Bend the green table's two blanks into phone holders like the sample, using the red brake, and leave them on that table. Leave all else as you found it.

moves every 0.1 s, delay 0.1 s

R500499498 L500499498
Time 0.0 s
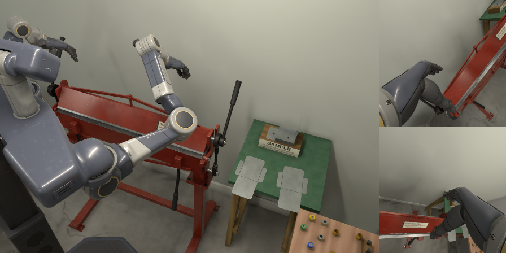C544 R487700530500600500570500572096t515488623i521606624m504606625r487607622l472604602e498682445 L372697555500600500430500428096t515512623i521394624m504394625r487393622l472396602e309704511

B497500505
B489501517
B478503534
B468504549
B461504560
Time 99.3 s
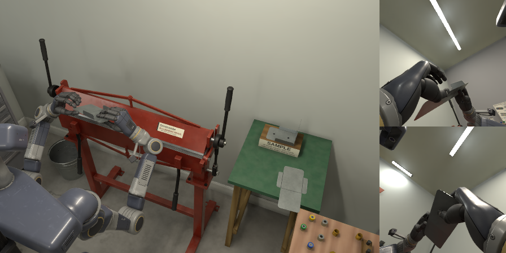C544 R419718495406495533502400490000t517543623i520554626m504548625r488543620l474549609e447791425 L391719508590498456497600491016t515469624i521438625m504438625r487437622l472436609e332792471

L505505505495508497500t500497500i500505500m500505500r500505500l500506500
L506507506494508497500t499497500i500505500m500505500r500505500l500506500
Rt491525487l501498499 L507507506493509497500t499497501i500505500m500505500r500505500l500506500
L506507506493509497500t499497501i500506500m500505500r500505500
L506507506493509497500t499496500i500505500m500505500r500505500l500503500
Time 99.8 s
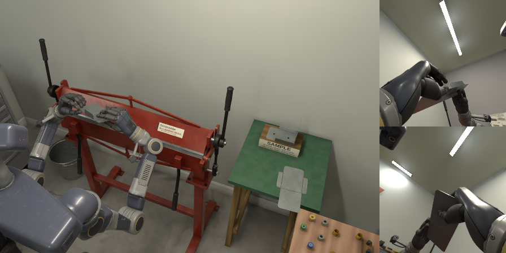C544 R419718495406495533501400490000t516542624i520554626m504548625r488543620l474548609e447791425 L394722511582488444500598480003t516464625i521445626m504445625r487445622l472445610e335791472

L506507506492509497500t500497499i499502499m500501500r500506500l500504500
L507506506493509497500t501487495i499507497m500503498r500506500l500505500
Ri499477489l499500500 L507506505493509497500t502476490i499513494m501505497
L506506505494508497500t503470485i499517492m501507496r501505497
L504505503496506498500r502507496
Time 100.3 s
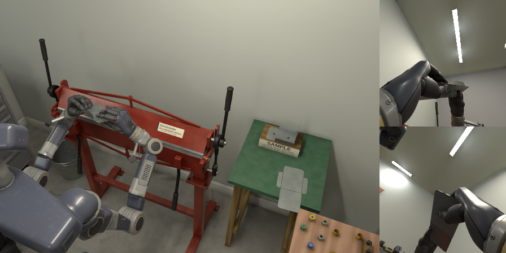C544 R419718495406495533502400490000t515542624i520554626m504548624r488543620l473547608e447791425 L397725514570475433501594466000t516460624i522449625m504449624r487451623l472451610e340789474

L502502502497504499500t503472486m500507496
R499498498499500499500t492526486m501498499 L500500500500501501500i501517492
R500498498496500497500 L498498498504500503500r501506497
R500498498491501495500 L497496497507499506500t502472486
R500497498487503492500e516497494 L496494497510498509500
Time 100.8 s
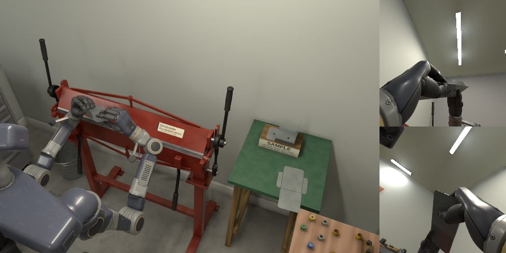C544 R419718495406500534499400496000t515542624i521555626m504549625r488543620l473547608e449790424 L398726514567477430499594467000t516459623i520449625m504449624r487451622l472451610e339787476

R500497498486503490500 L495493496512497510500
R500497498486503489500 L495493495513497511500
R500497498486504488500i498479490r501498499 L495492495513497512500
R499496499486505487500 L495492495513497512500
R499496499487505487500t496528486i498482491m500497499r501497498 L496493495512497512500e486486515
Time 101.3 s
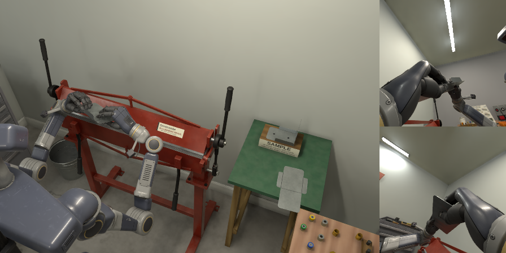C544 R419718495411528536480405524000t512540624i522551625m504550625r488545621l473547608e460785423 L396724513573507432480597489000t516460624i520449625m504450624r487451622l472451610e334782484

R499497499488505486500t498529486i497485493 L496493495512497512500
R499499499490504485500 L496494494512498512500
R499501500491502485500t501527488m500492496r502490495 L496496493512498514500t502472487r502508496
R498506501493497486500t502525489i491484493m500490495r503488494 L496499493513498516500
R497511502495493486500t503525489i490482492m501489494l497500500 L497501493514499517500t498470486
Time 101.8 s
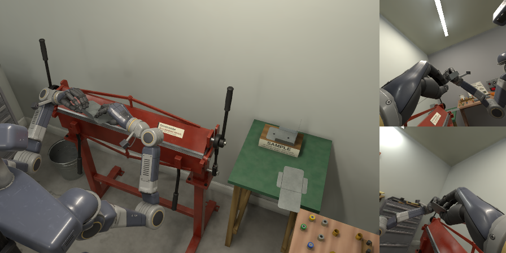C544 R419718495422552536464416541000t509541623i529553626m504553627r486550623l474548608e470777425 L394723511573535441461592506000t517458623i520451624m504451623r488454620l472451610e328776489

R498508502497491489500t507529487m501496498r502493496 L498504495513498516500t504474487m500504499r500497501l500496500
R498506502498492491500t508530486i495485492m500499499l499499500 L498505494512497515500t504475487
R498507501499493491500 L498504493512497514500i499518492
R497508501499493491500t509530486i495485492m500498499r502493496l501499500 L499504492511497514500t504475487
R497508501499493491500 L500505493510496514500m501504498e489486508
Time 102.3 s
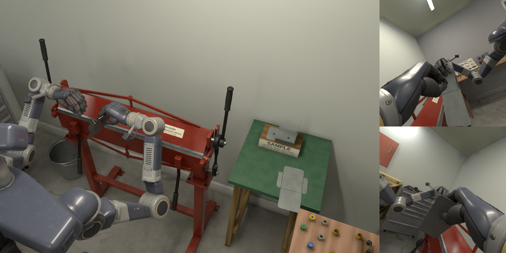C544 R418724496430568522443428539000t509539624i525551625m504550625r487547622l472549609e473769430 L392726509561566457436574522000t515454622i521448626m504453623r488453620l472448610e322768494

R497507501499494491500t509529487i496483492 L501507494510497514500m501505498
R497507501498496491500i501481491m501496498r502493496e506486505 L502508495508499514500t503483492i498515494m501503499r500499500
R496508501497498490500 L504509496506501513500t501492496i499510496m500501500r500498500
R497508501496499490500 L505509497506501512500t500500499i499505498m500498501r499497501
R496507501496500491500 L504509498505501511500t499503500i499503499m499497501r499497501
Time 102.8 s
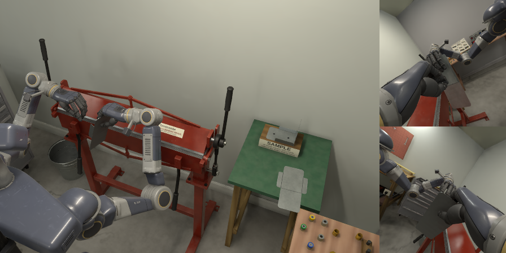C544 R417730497442580513428441536000t515541624i522552625m505550625r487546621l473548609e475761434 L393732507542585470419550530000t515455623i522448626m504452624r488452620l472448610e320760498

R496506501497500492500 L503508498504501510500
R497505500498499494500t502527487m500497499 L503506497504501508500m500499501
R498503500499500496500 L502504498503500505500e498493503
R498501500499500497500 L501503498501500503500e495494502
Le496496501
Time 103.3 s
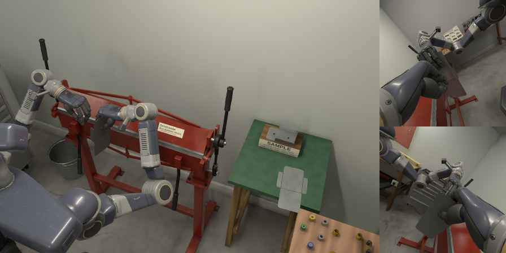C544 R416733498452587509421452539000t515541624i522552625m505550626r487546621l473548609e476758436 L394736507528593475413536534000t515459623i522449626m504450625r487450621l472448610e320756500

hold
Rr502493496 L500499499t500498499
hold
Lt500497500
R500499498
R500499498501500502500 L499499499500500499500t501499501i499501500m500498500r500498500l500498500
R501498498502500504500 L497498500500500497500t501508501i500489501m500494499r500491501l499491501
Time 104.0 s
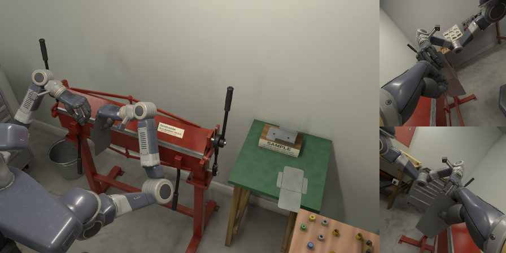C544 R416733497452587509421453539000t515541624i522552625m505550626r487546621l473548609e475758435 L394736507528593475413535534000t514459624i522449626m504450625r487449621l472447610e319756500

R502496498504499506500 L495497501498500495500t500518501i501484500m500482500r500480501l499481500
R503495498506499510500t503527488r502492495l499500500 L492495502496499491500t500520500i500481500m500479501r501484500l500481500
R503495498507499513500 L489494503495499488500i499486499m500485500
R503494497508498515500 L487493504494499487500i499492499m500492500r500493500l501493499
R503494497508498515500 L487493504494499486500
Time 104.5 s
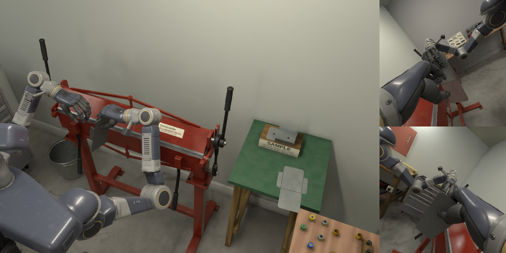C544 R417731497437576516430436532000t515540624i522552625m505549625r486544620l473547609e472767432 L391734508542585470419551530036t515479624i521428626m504428625r488430622l472426610e317763497

R503494498508498515500 L487493504494498486500
R503494498508498515500e489519493 L487493504494498486500
R503495498508498515500e488518493 L488493504494499486500
R503495497508499515500e486517494 L488493504494499486500
R503495498508499515500 L488493504494499486500
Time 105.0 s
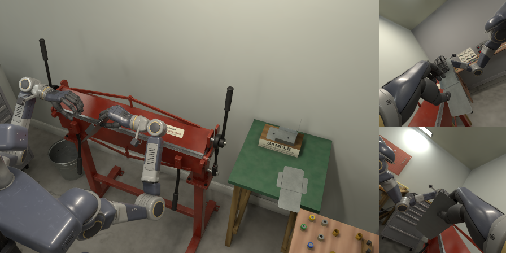C544 R418728497418552523451415519000t516540624i522552625m505549625r486544620l473547609e465777429 L385729511564567462435573521039t515481624i521426625m504426625r488426622l472423609e316772491

R502495498509498515500 L488494504494499486500
R502495498509498515500 L488494504494499486500
R502495498508498515500 L488494504494499486500
R502495498508498515500 L489494504494499486500
R502495498508498516500 L489493503494499486500
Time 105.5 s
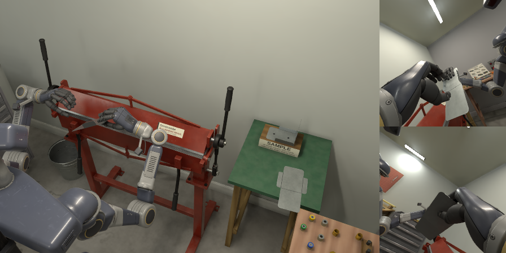C544 R419724496406523526477403503000t516540624i522552625m505549625r487544620l473547609e456785427 L379725513580543458457590510039t515481624i521426625m504426625r488426622l472423609e318779485

R502495498508498516500 L489493503494499486500
R502495498508498515500 L489494503494498486500e503512489
R501495498509498515500t502528487i497480490m500499499r503493496 L489494503494498486500e503511489
R501495498509499515500 L489494503494499486500e505510490
R501495498508499514500 L491495503494500487500
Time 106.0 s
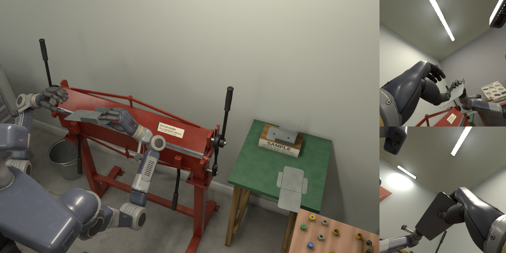C544 R420720496403491524506401487000t516540624i521553625m505549625r487543619l473547609e447789428 L373721516589515457483598498039t515481624i521426625m504426625r488426622l472423609e320786479

R501496498506498512500 L493496502495499490500
R500497499504499509500 L495496500497499494500
R500498499503500505500 L497497499499500496500
hold
hold
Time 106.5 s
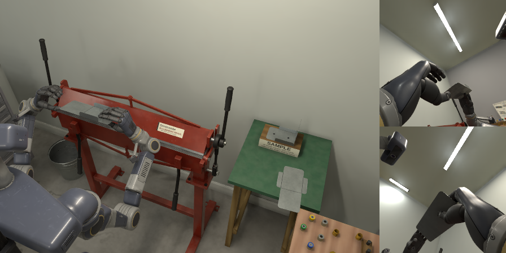C544 R420719496406474521522405479000t516541624i521553625m505549625r487542619l472547609e443790429 L370718517590499457497600492039t515481624i521426625m504426625r488426622l472423609e322788477

hold
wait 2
R499498497
hold
R500499498
hold
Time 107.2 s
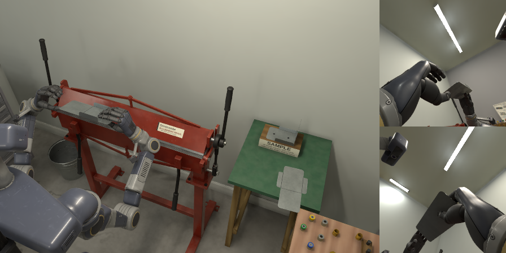C544 R420718495406474521521405479000t516541624i521553625m505549625r487542619l472547609e443790428 L370719517590499457497600492039t515481624i521426625m504426625r488426622l472423609e322788477

hold
L505500497497500501500t500495500i500504500m500505500r500506500l500505500
L510501495494501502500
L516501493492502502500t500495500i500504500m500505500r500506500l500505500
L520501491492501502500t500496500i500504500m500505500r500506500l500505500
L521501489t500497500i500504500m500505500r500506500l500505500
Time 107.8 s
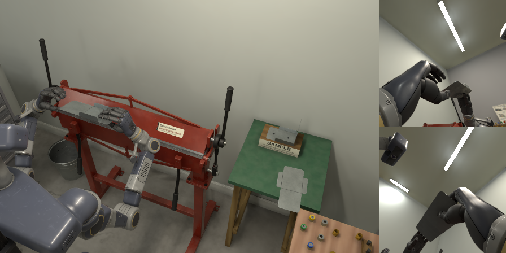C544 R420718495406474521521405479000t516541624i521553625m505549625r487542619l472547609e443790428 L375719515590498456494598483029t515475624i521430625m504431625r488432622l472429609e324791473

L520499489499500501500t500497500i500504500m500505500r500506499l500505500
L519499489t500496500i500504500m500505500r500506499l500505500
L519499489500500500500t500496500i500504500m500505500r500506500l500505500
L519499489t500496500i500504500m500505500l500505500
L516499490t500496500i500505500m500505500r500505500l500505500
